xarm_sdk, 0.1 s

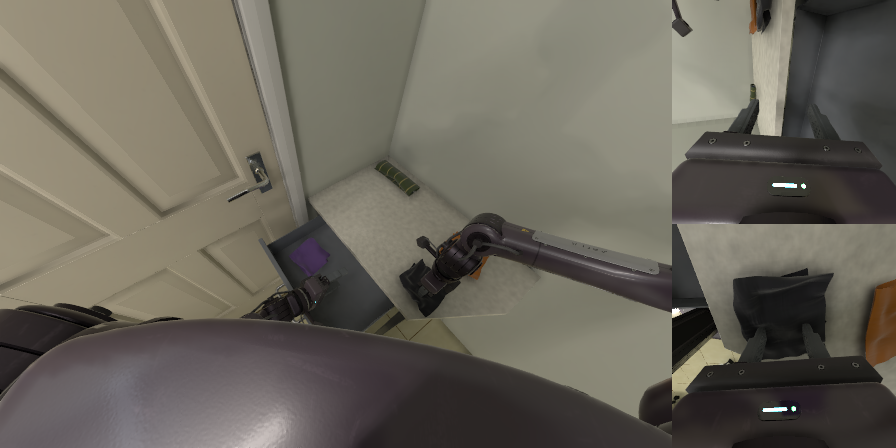R 367 -229 823, 0 0 -100, 73 -68 0, 52. L 351 36 819, 66 -66 -34, -24 24 -94, 70. Base. Head 9 57. Camera 122 10 1487, 53 8 -84, 15 -99 0
right.set_servo_cartesian([367.3, -229.5, 823.3, -179.9, -0.2, 46.9])
right.set_gripper_position(403)
left.set_servo_cartesian([350.9, 35.7, 819.2, -110.0, 0.0, -135.0])
left.set_gripper_position(543)
base.move(0.0, 0.0, 0.0)
head.move(8.7, 57.2)

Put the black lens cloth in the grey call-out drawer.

right.set_servo_cartesian([367.0, -228.9, 818.6, -179.9, -0.1, 46.9])
right.set_gripper_position(388)
left.set_servo_cartesian([351.1, 35.7, 819.2, -110.1, 0.0, -135.0])
